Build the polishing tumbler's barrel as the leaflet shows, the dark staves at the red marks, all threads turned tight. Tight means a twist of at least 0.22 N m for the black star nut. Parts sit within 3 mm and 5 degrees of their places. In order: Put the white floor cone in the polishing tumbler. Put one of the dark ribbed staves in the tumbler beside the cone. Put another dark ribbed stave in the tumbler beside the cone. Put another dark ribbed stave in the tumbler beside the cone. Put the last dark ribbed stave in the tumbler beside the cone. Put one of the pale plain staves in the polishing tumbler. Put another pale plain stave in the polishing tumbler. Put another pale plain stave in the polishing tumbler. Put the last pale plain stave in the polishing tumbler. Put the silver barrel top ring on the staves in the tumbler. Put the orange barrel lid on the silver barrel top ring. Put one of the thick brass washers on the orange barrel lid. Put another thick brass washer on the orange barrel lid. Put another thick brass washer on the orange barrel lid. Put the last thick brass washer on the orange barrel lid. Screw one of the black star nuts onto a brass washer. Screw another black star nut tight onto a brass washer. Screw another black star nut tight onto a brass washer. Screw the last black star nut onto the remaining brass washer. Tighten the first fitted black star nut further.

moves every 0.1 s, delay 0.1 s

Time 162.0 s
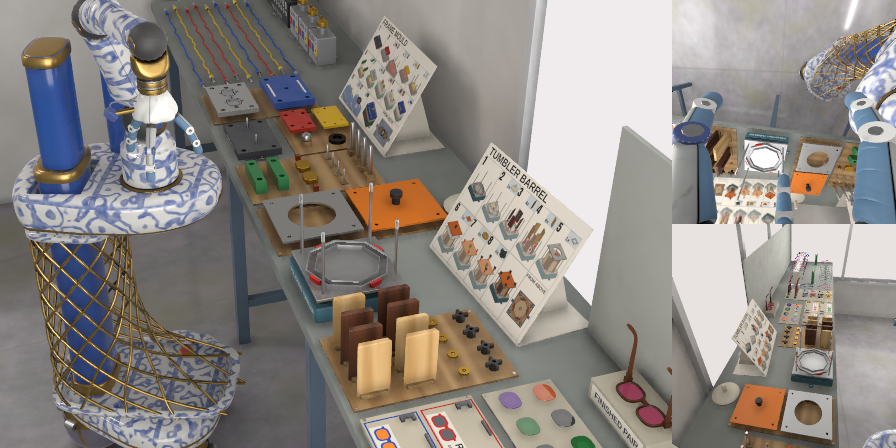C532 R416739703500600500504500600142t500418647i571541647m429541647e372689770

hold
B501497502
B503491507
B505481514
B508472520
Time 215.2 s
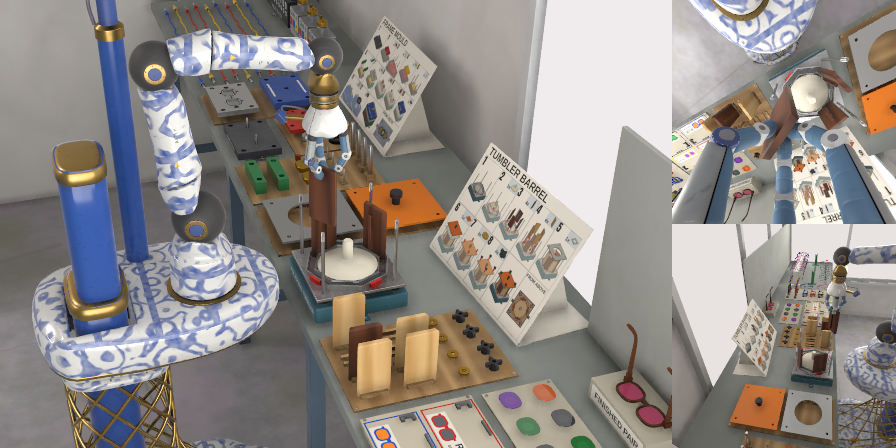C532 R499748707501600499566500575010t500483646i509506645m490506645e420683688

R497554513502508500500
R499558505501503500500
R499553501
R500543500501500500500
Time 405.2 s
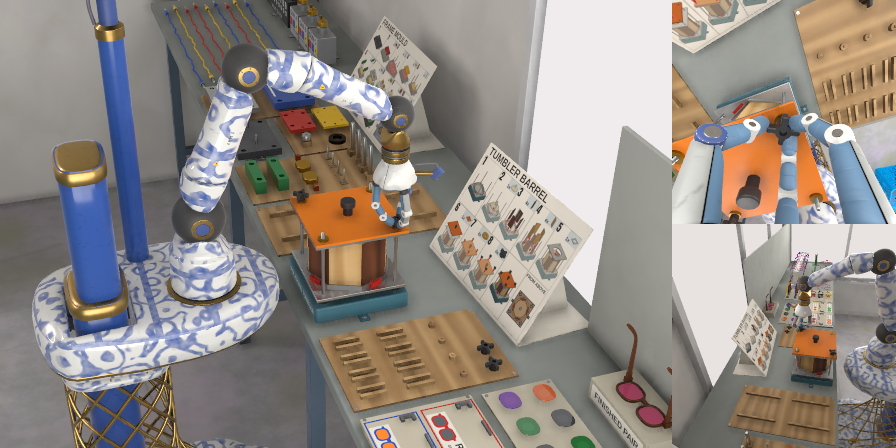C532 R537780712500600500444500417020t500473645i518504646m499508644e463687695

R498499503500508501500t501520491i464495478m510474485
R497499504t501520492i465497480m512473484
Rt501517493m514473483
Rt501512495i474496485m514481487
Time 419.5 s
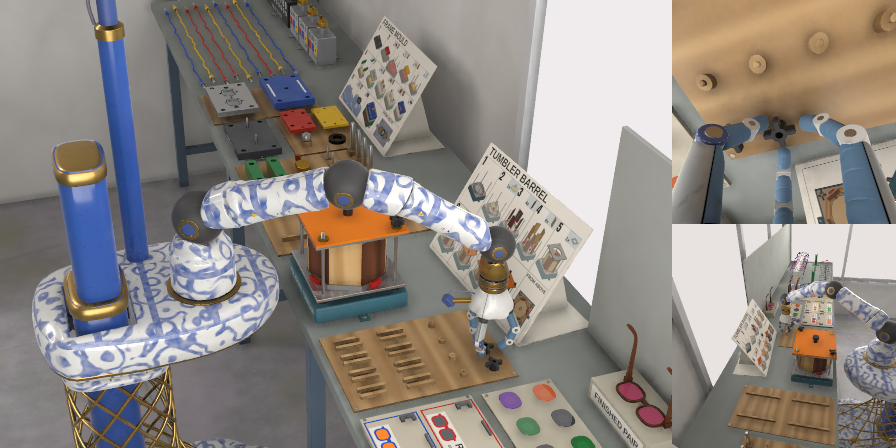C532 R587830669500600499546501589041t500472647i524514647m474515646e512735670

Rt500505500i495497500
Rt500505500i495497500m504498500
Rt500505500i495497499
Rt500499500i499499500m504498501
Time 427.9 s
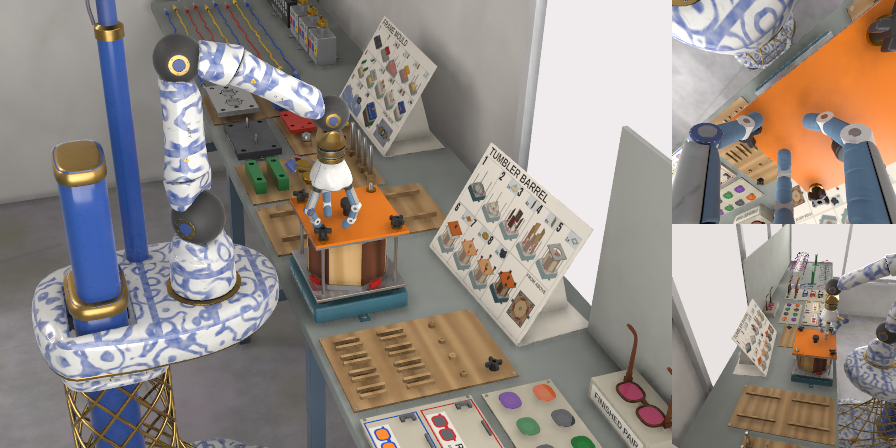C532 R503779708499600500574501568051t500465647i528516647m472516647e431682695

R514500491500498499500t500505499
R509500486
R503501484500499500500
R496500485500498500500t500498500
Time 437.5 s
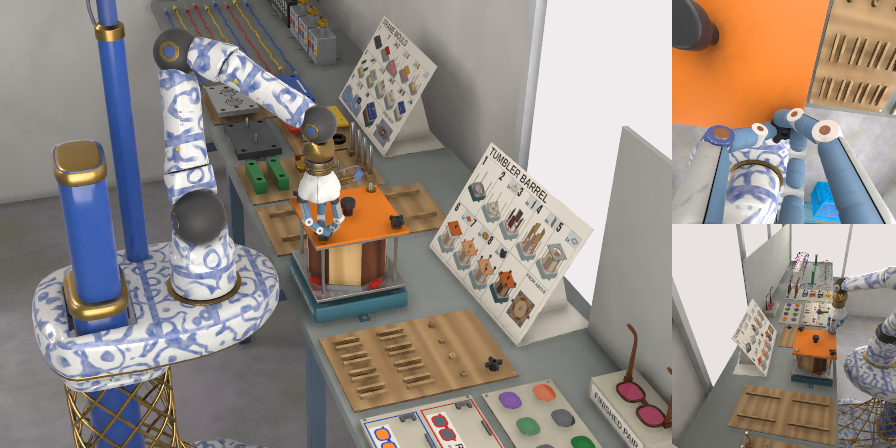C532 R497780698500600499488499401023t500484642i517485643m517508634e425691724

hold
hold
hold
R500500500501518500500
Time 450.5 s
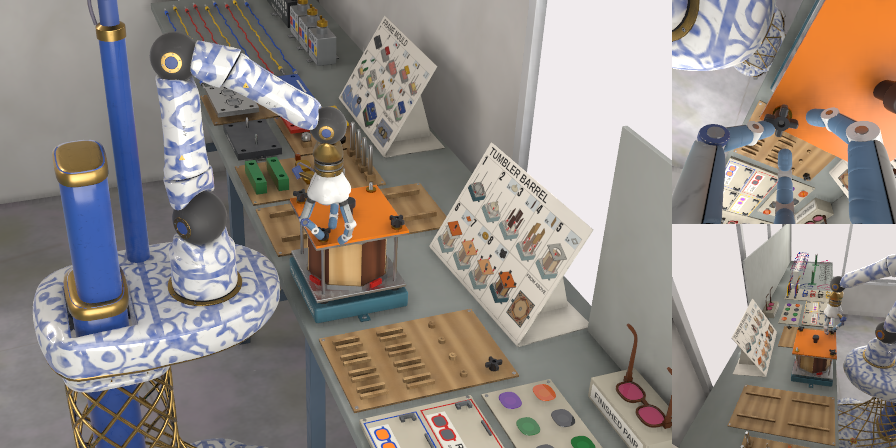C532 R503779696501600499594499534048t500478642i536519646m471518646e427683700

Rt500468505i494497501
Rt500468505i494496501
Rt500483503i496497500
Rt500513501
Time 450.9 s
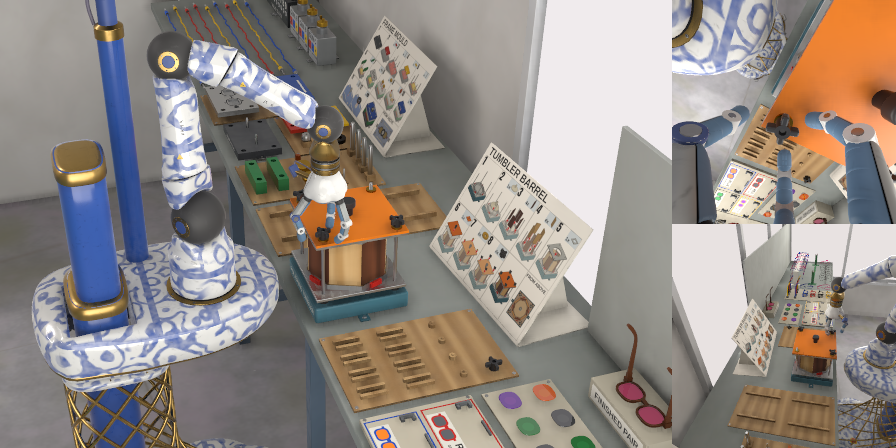C532 R500780697500600499594500534066t500445647i530517647m471517647e427683700

Rt500521500
Rt500518499i499500500
Rt500509499
hold
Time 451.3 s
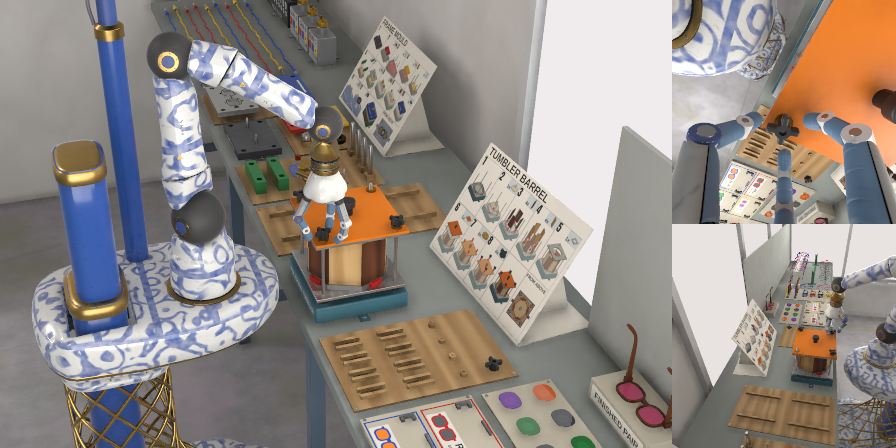C532 R500780697500600499594500533052t500465647i529516647m472517647e427683701

hold
hold
R500493500
R501486500
R503478499500502500500
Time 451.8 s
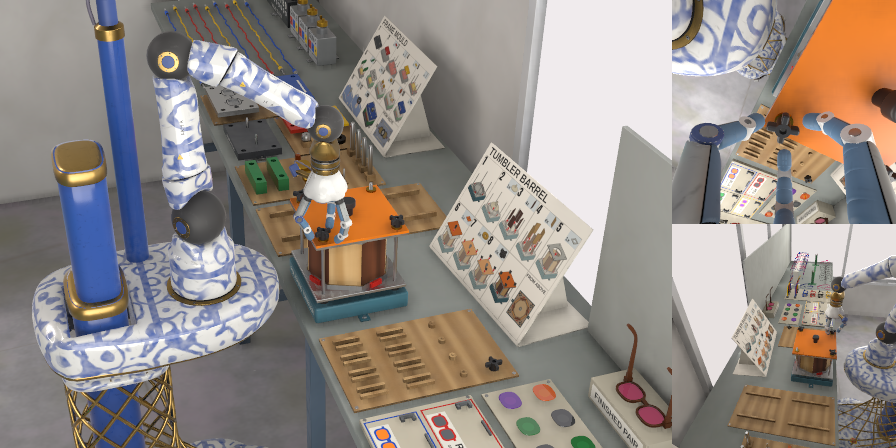C532 R500778697500600499594500533050t500467647i529516647m472517647e426683701

R507474496500506500500
R516486491500513500500
R526502485500520500500
R537515480500527500500
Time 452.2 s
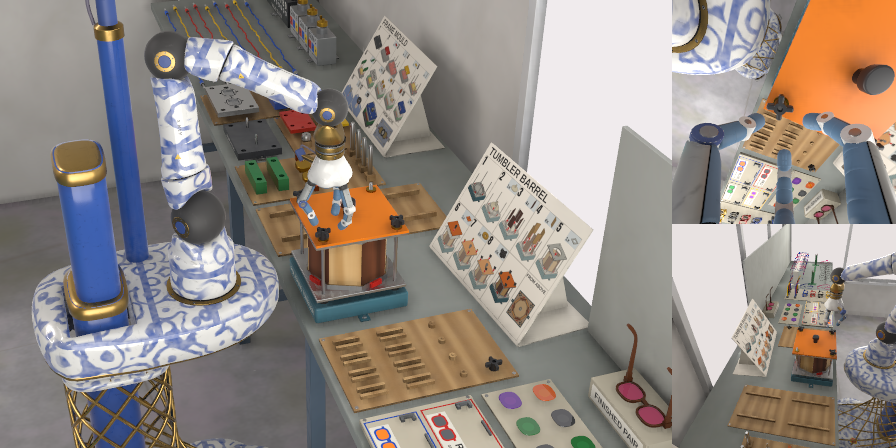C532 R504770695500600499597500523050t500467647i529516647m472517647e427683701

R543523477500533500500
R547526475500537499500
R549527474500538498500
R550528473500539499500
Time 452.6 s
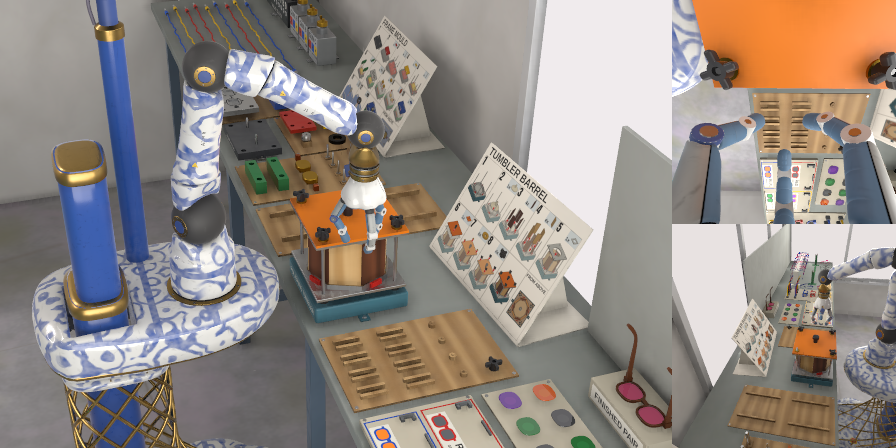C532 R522779686499600499597501475050t500467647i529517647m472517647e449683684

R549529473500538499500
R549529474499539498500
R549528474499539498500e546528481
R550528474499538499500e545532484
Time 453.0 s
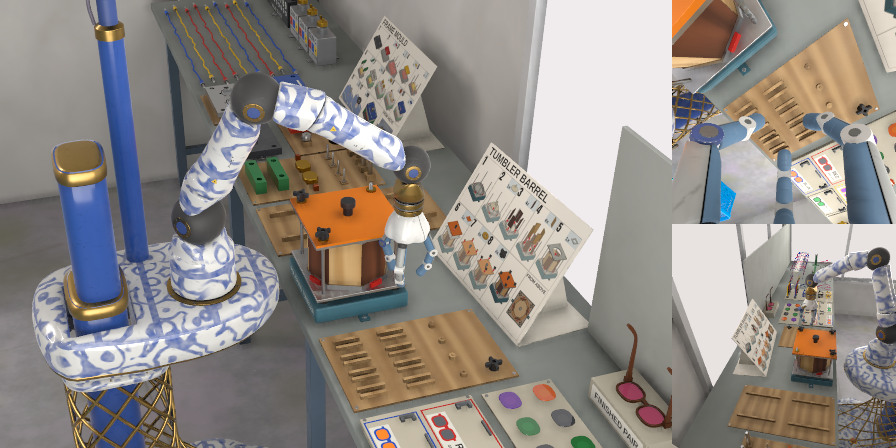C532 R545791675499600500566501425050t500467647i529517647m472517647e473692670

R550529473499538499500
R549528474499539498500
R548527474499538498500
R547527474499536499500
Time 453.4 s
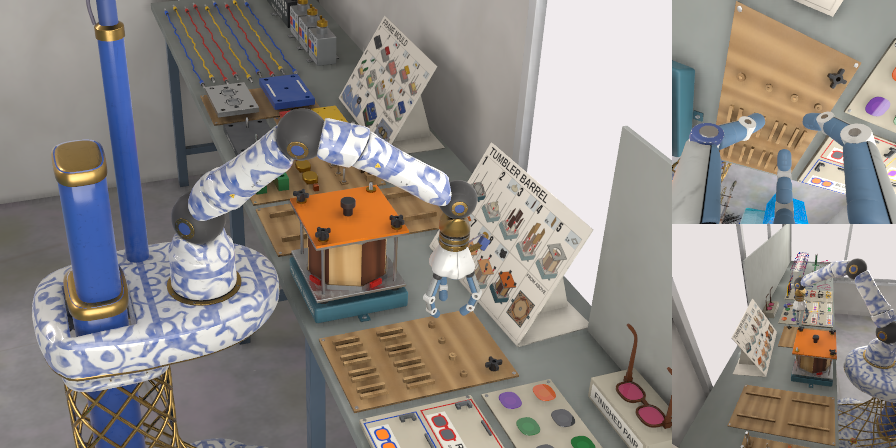C532 R567803664499600500512500401050t500467647i529517647m472517647e493709665

R544528477499534499500
R533530483499526498500
R522530489499517498500
R511523494499508498500
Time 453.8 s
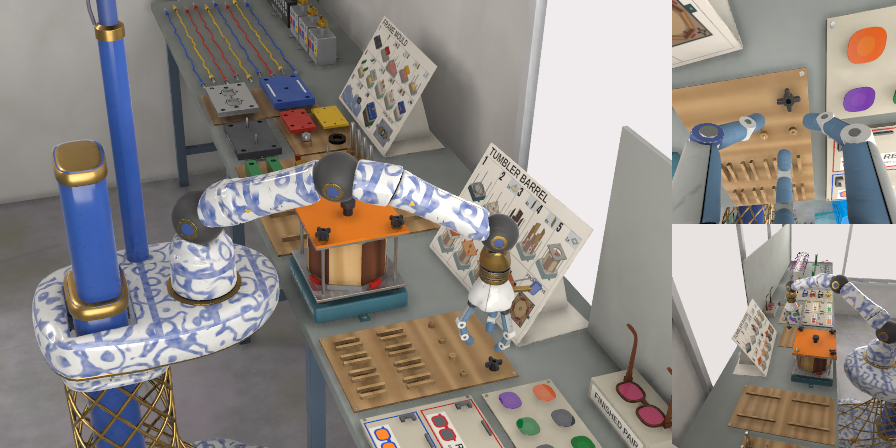C532 R585816654498600500464500407050t500467647i529517647m472517647e509731665

R505517499500503499500
R502508501
R500503500
R500500500
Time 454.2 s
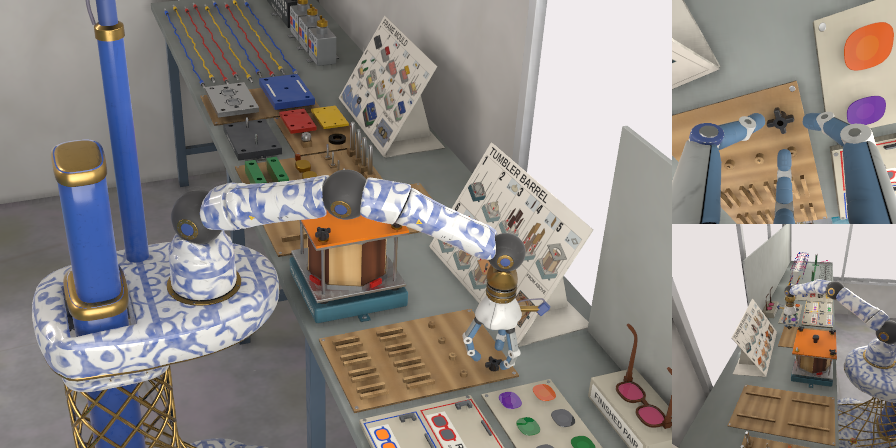C532 R589824653499600500457500410050t500467647i529517647m472517647e512738665

hold
R500500500
hold
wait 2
R500505500
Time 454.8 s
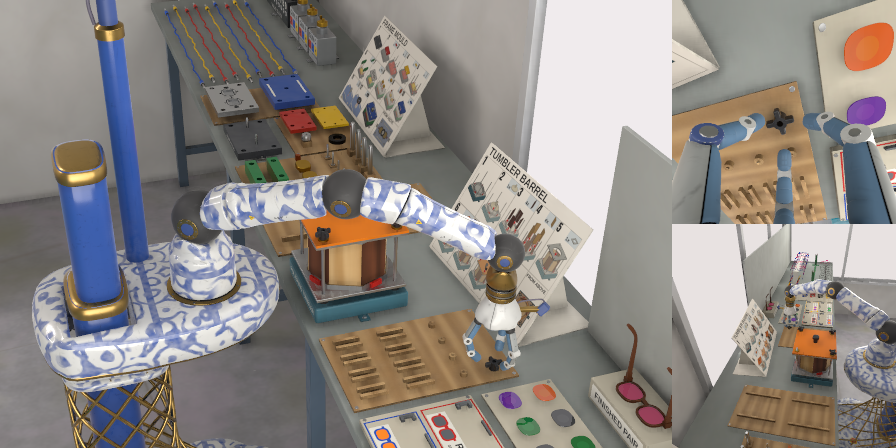C532 R588824653499600500457500410050t500467647i529517647m472517647e512738665

R500511500499499499500
R500514500
R500512500
R500507500
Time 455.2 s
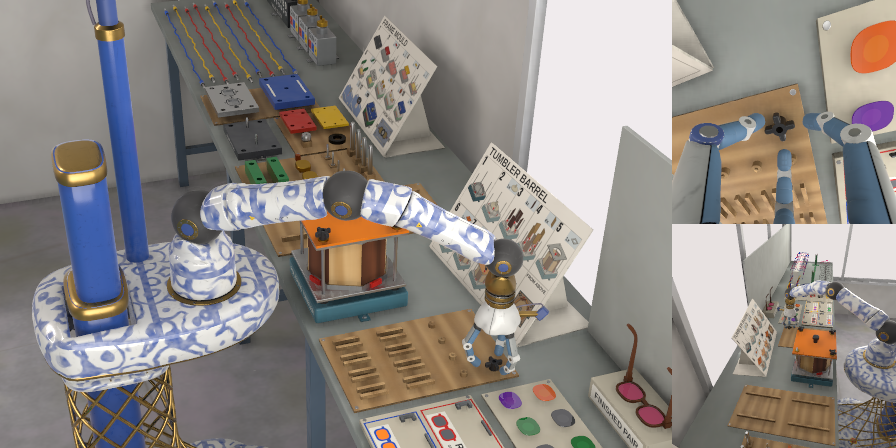C532 R589828653500600499457499409050t500467647i529517647m472517647e512739665

hold
hold
Rt500505500i495497500m504497500
hold
R499501500t500505500i495497500m504497500
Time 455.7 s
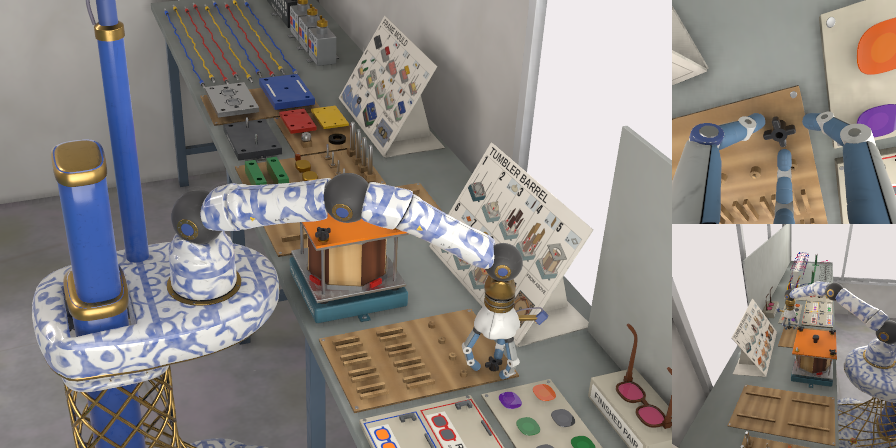C532 R589830653500600499457499409048t500468647i528516647m472517647e513740665

Rt500505500i495497500m504497500
Rt500505500i495497500m504498500
Rt500505500i495497500m504498500
Rt500505500i495497500m504498500
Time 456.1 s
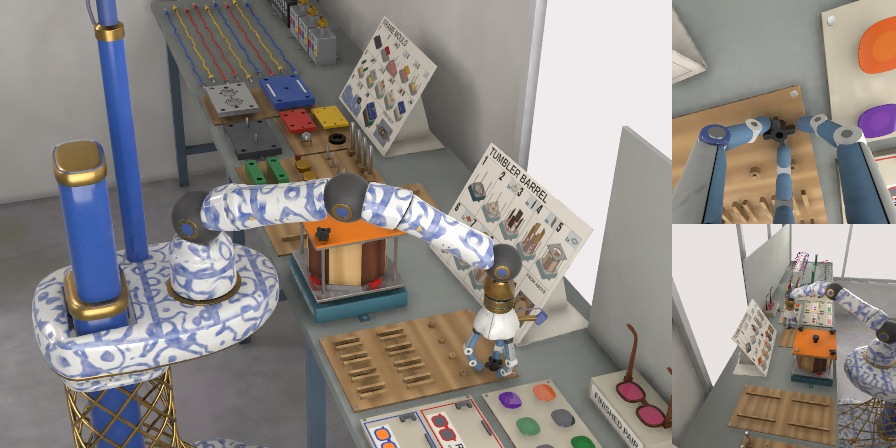C532 R588830653500600499457499409035t500475647i521512647m477513647e513740665

Rt500505500i495497500m504497500
Rt500499500i499499499m504497500
Rt500502499i497498498m501499499
Rt500510495i487492493m511494494
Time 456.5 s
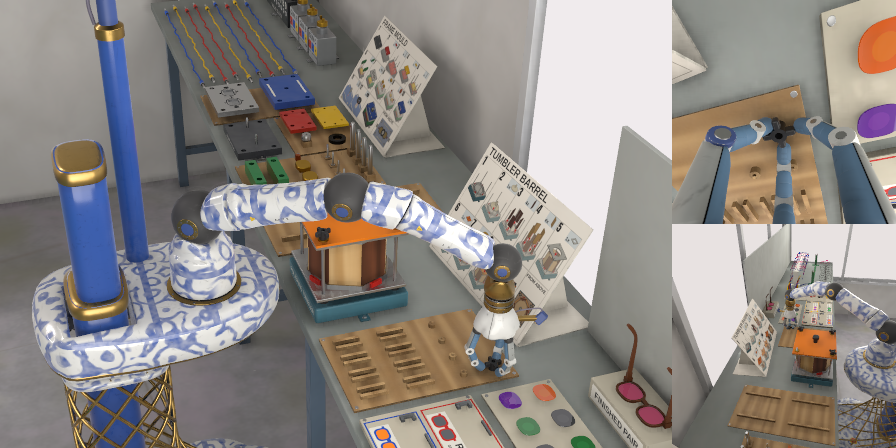C532 R588830653500600499457499409028t500478647i518511648m481511647e513740665

Rt500520491i477487487m521489488
Rt500524488i472483482m527485483
hold
Ri474483482
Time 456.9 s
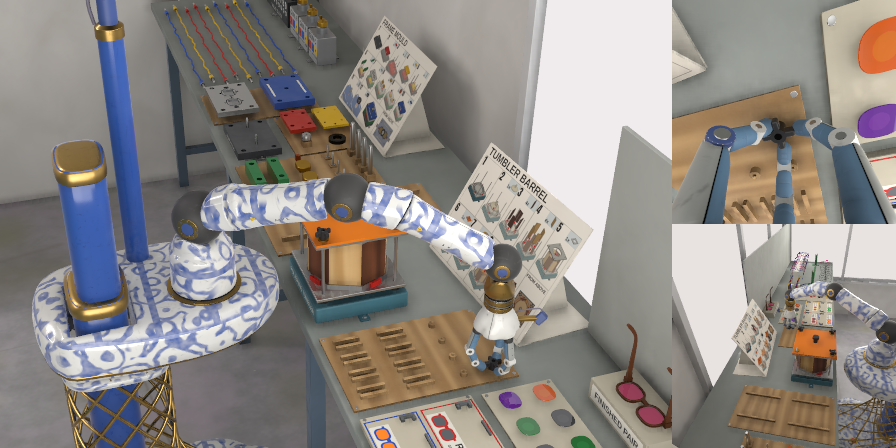C532 R588830653500600499457499409024t500479646i515511646m483510646e513740665

Rm525485484
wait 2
R500492500i475482483
R500484500
R499471502e494486498
R497459505
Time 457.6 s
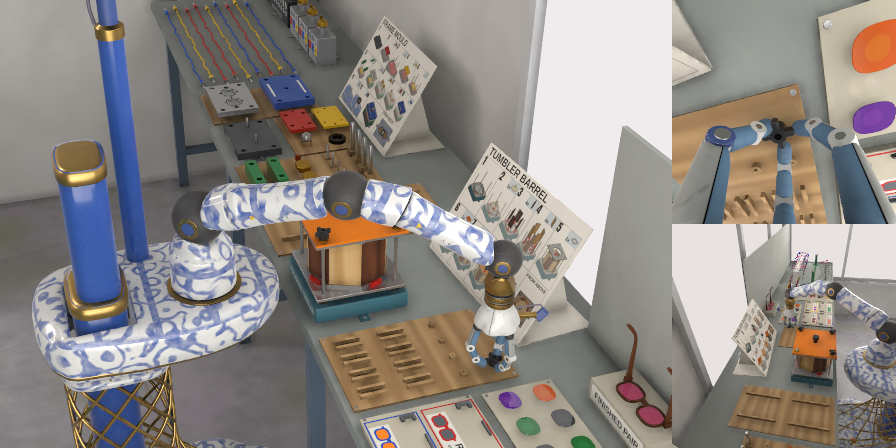C532 R588827653500600499457499410024t500479646i516510646m483510646e512738666

R493449511500498501500
R489446520501497501500
R484449529501496500500
R479453536500495500500
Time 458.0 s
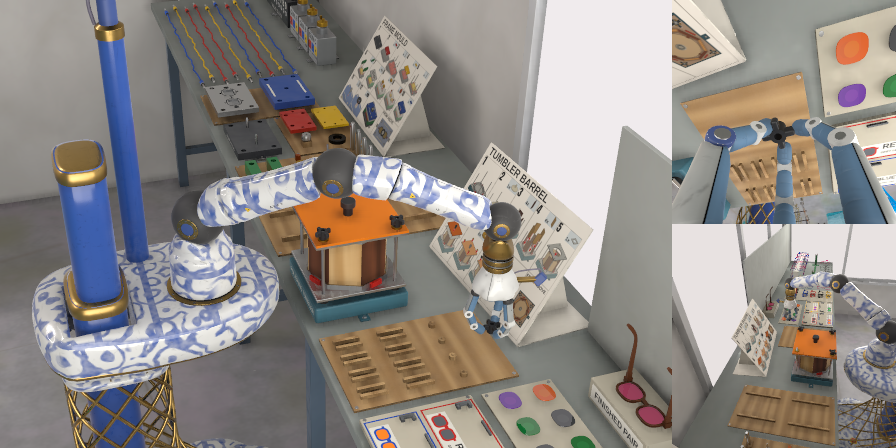C532 R585806658500600500459500409024t500479646i516510646m483511646e506725667

R475461542500494501500
R472468546500493501500i475482482m524484484
R471472549500493501500
R470475551501493501500e474474516
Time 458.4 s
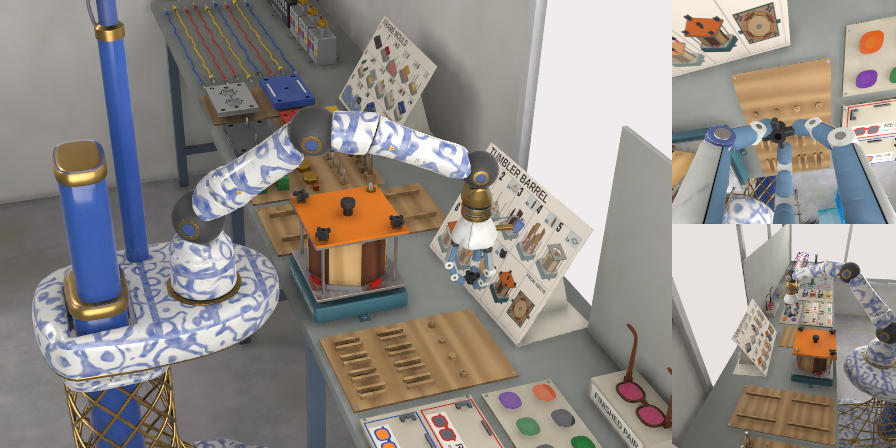C532 R574788675501600499468499405024t500479646i516510646m483510646e494707676

R470476551501493501500e474477515
R470476550500493501500e475480517
R470476552500493501500
R470476551501493501500
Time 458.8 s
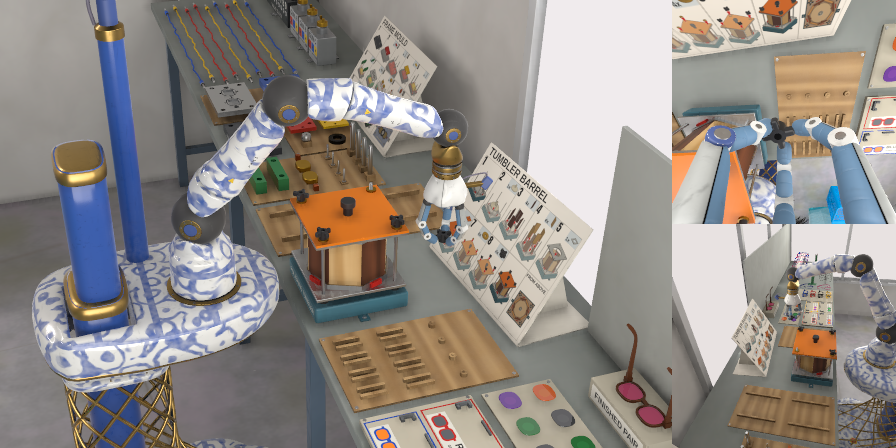C532 R560777697501600499478499402024t500479646i516510646m483510646e482696683

R470476550501493501500
R470476551500493501500
R470476551500492501500i476481482m524483484
R470476550501492501500
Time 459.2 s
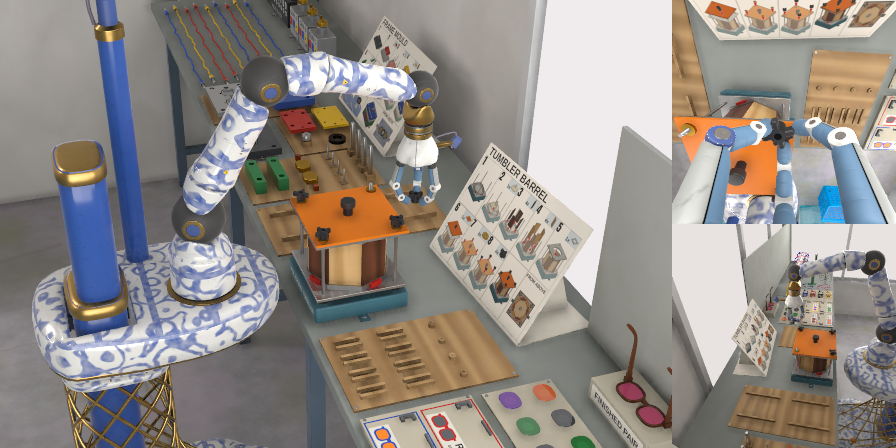C532 R546767719501600499489499401024t500479646i516510646m483510646e471690690

R471477549501489501500
R472480547500482501500
R477487540500470501500
R483495530500459501500e502501502
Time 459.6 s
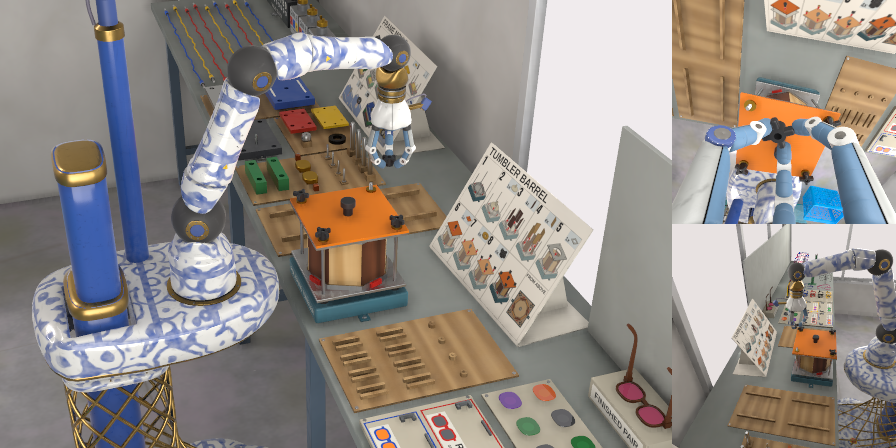C532 R533757740500600499509499400024t500479646i516510646m483510645e465687695

R488502520501454501500e504501499
R492505513501454501500e504501498
R494507509501454500500
R496508507501454500500
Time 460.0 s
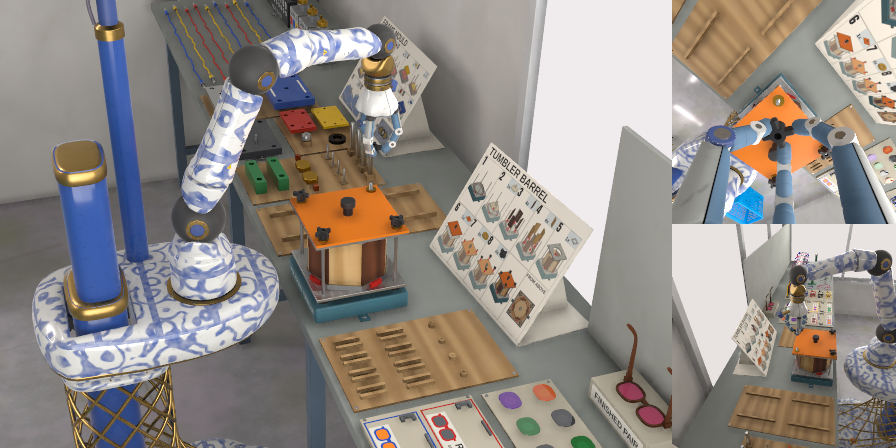C532 R526757750500600499569499427024t500479646i516509646m483510645e466688696

R497509505500454501500
R498510504500454501500
R499510502500454500500
R499510501500454500500e508503493
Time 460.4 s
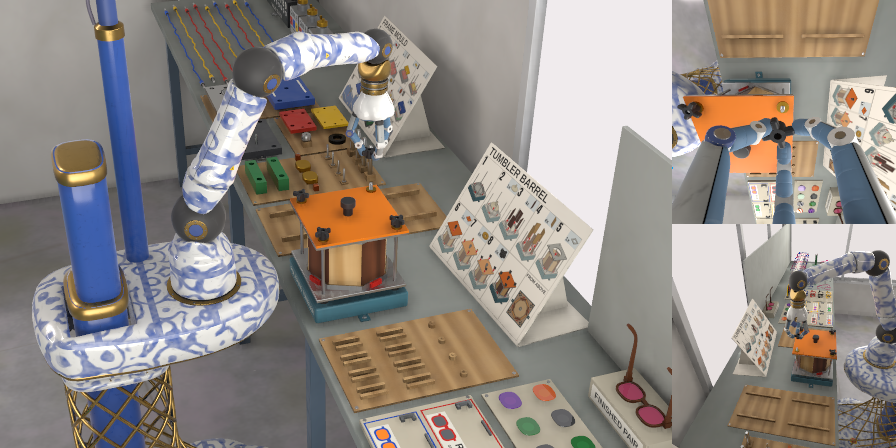C532 R525761753500600499600500490024t500479646i516509646m483510645e468689695

R500511501500454500500
R501512500501453500500
R500511500500453500500t500523488i476481483m523483484
R499511500500454500500
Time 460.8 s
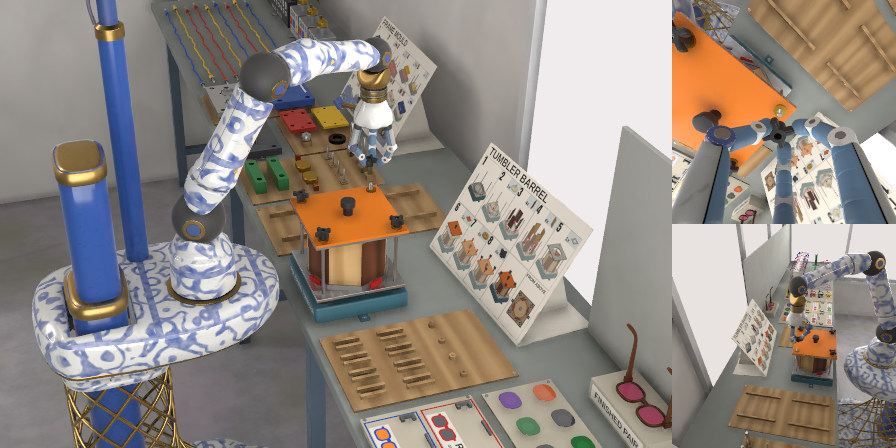C532 R525766753500600500582500558024t500479646i516509646m483510645e472690693

R500511500500459500500e511506492
R500510499500467500500
R500509499500480501500
R500508500500490500500
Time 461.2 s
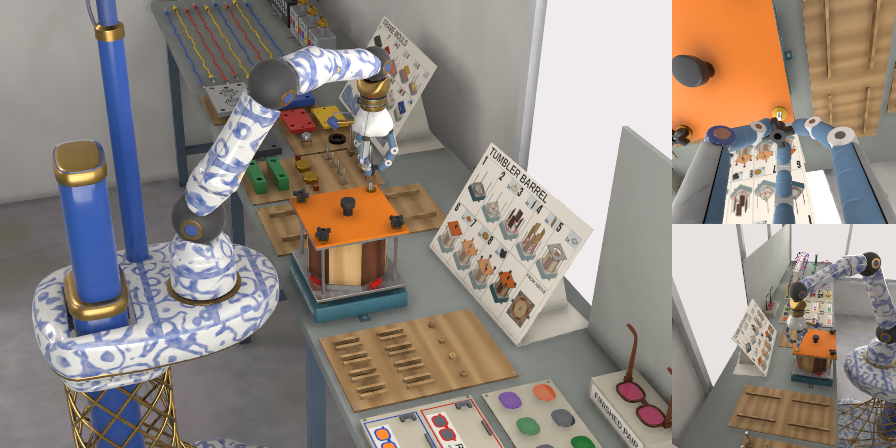C532 R524771753500600500533500595024t500479646i516509646m483510645e476692689

R500506501
R500503500500499500500
hold
hold
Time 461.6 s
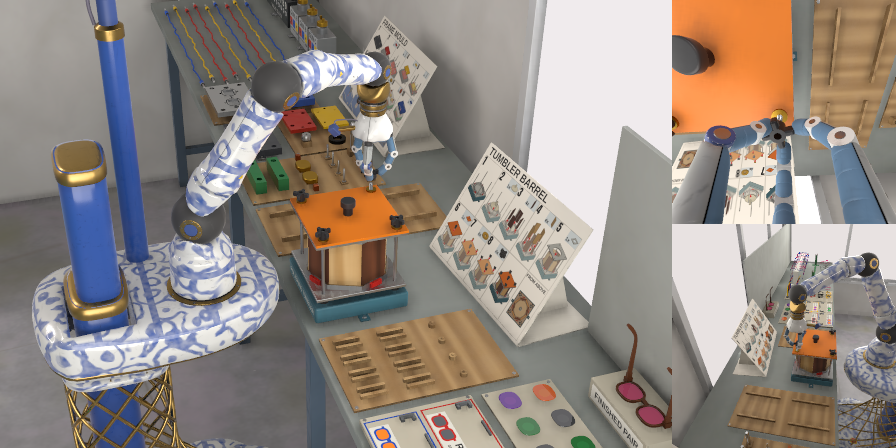C532 R525773753500600500523500597024t500479646i516509646m483510645e478693689

hold
R500503501499500501500
R500506501m522483485
R500508500499500501500
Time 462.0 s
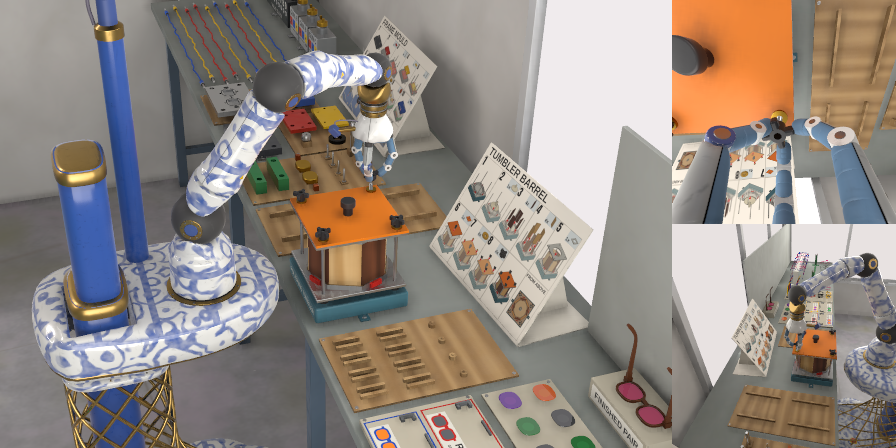C532 R524774754499600499523501597024t500479646i516509646m483510645e479693689

R499508499
R500509500
R500509500500503500500
R501505500500512500500
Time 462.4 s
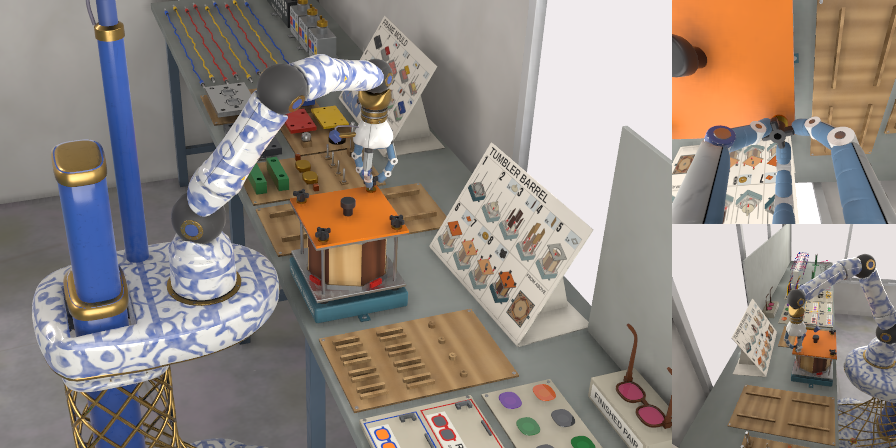C532 R524778753498600498524502597024t500479646i516509646m483510646e480695690

R501501499500521500500
R501501499500528500500
R501501499500530500500
R501501499500524500500
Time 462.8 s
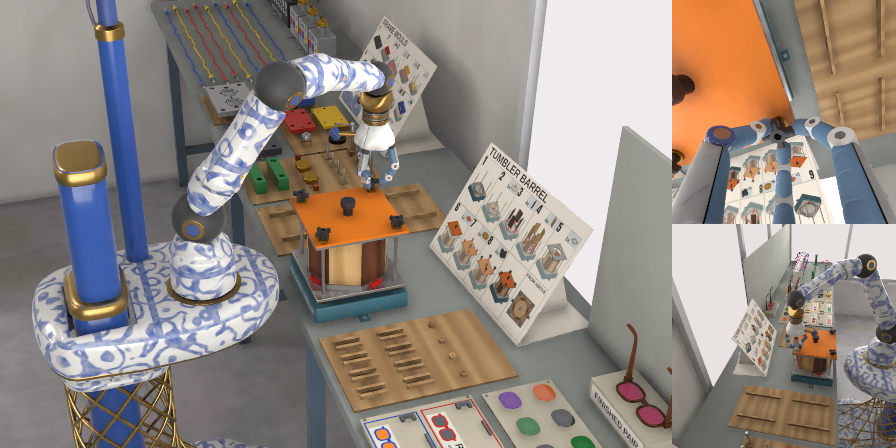C532 R525779753498600499555502584024t500479646i516509646m483510646e479694692

R500501499500515500500
R500501499500508500500
hold
hold
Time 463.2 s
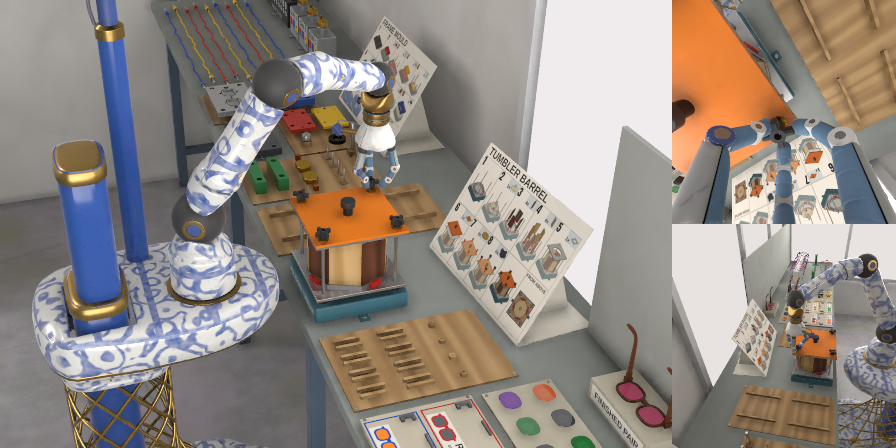C532 R525779753498600499570502571024t500479646i516509646m483510645e478693693

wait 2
R500501500t500512495i488490493m512490494
R500500500t500501500i499500500m501500500
R501500501500500499500t500499500i501500500m499500500
R501500501t500499500i501501500m499501500
R501500501501500499500t500499499i501501499m498501499
R502499501501500499500t500498500i502501500m498501500
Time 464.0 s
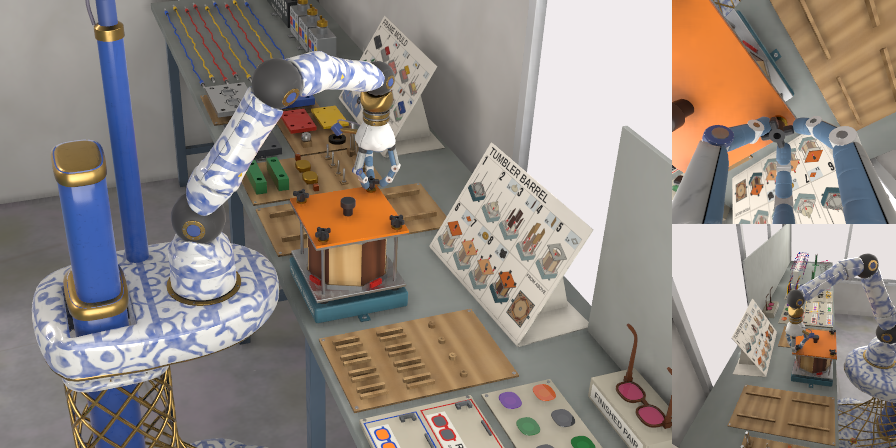C532 R526779753499600499570502571029t500476647i518510647m481511646e478693693

R502498502500499499500t500492499i509505500m493504500
R501499502500499499500t500490500i510506501m492505501
R499499503t500490499i508505500m493504501
R497499506t500497500
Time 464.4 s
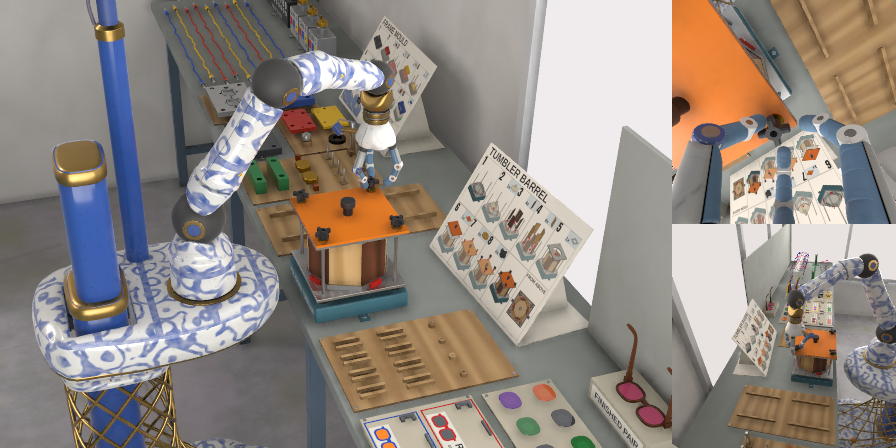C532 R526779754500600500570500572046t500467647i526515647m475515646e477693693

R497500510500499499500t500501500e504503502
R498501513t500503500m499501500
R503500515500499500500t500504500
R508500514500499500500
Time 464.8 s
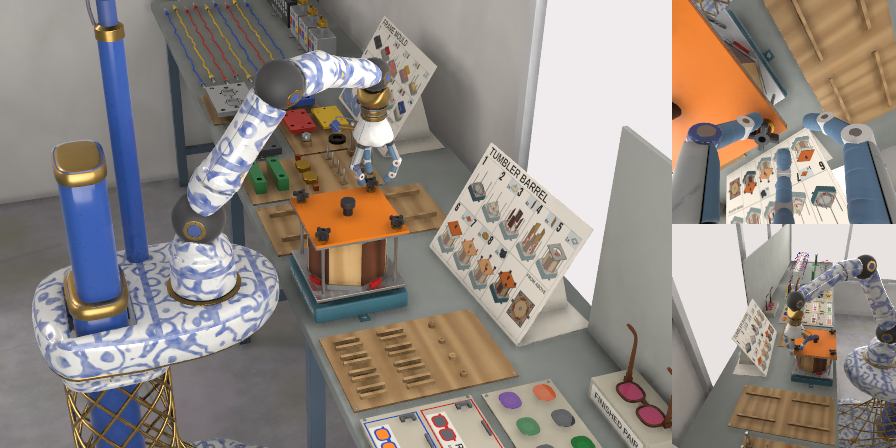C532 R525778758501600500569500572051t500464647i528516646m472516647e479694694

R513501510501498500500t500504500
R515500505t500505499
R516500498500499500500t500506499
R516501491
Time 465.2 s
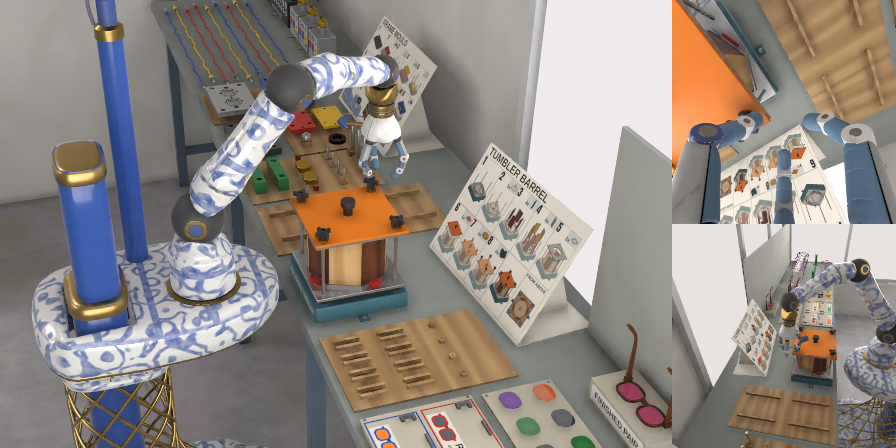C532 R530778763500600500567500574050t500466647i528517646m472516647e484698697

R511501486500498499500
R505500483
R498500483500498500500t500498500
R493500484t500496501
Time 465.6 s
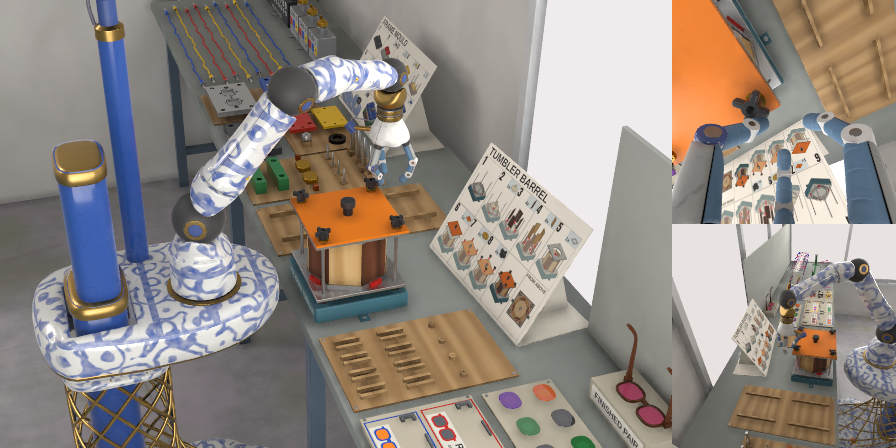C532 R534779757501600500566499575046t500472646i528517646m472516647e485698695

R487500489500499500500t500495501
R483500495500498500500t500494501
R483500502500498500500t500494501
R485500507t500494501
